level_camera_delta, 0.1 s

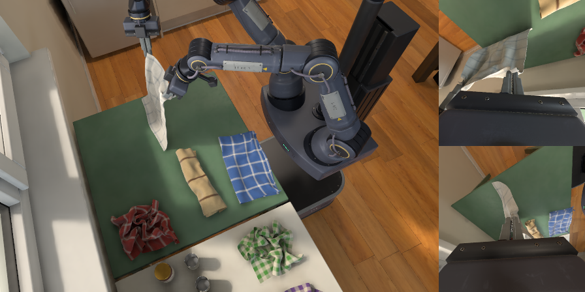R -273 798 807, 0 96 -28, 100 1 3, 3. L -192 802 631, -55 83 9, -15 0 -99, 2. Base. Camera 1867, -3 88 48, 100 3 0

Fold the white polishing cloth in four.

R530481512505488500503 L532480507498500494498
